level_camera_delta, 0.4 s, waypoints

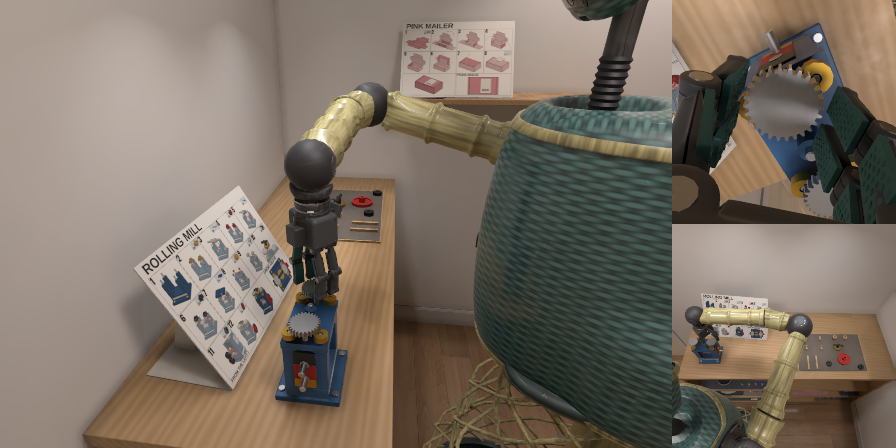R -45 426 627, 0 100 0, 63 0 -78, 58. Base. Camera 624, -1 44 90, 100 1 0

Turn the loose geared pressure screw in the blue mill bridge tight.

R500507500501449500499 B500500500
